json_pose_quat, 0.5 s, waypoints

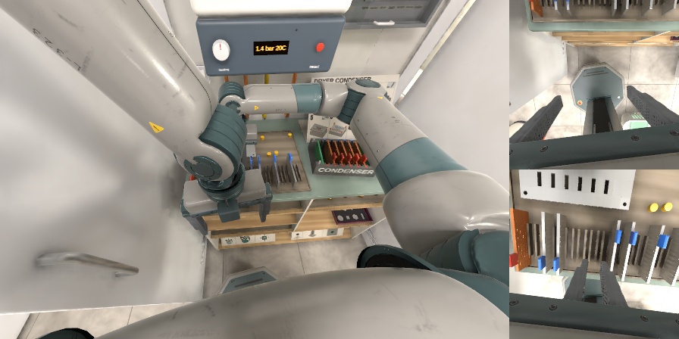R 539 -53 131, -1 0 -100, -18 -98 0, 24. L 280 -2 233, 0 0 -100, 0 -100 0, 128. Camera 128 -18 633, 59 -13 -80, -22 -97 0
{"right": {"position": [0.539, -0.053, 0.131], "rotation": [0.001, 0.996, -0.090, -0.003], "gripper": 0.024}, "left": {"position": [0.280, -0.002, 0.233], "rotation": [0.001, -1.000, 0.000, 0.001], "gripper": 0.128}}

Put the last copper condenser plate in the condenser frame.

{"right": {"position": [0.543, 0.131, 0.117], "rotation": [-0.001, 0.998, -0.070, 0.002]}, "left": {"position": [0.280, -0.001, 0.233], "rotation": [0.001, -1.000, -0.001, 0.001]}}
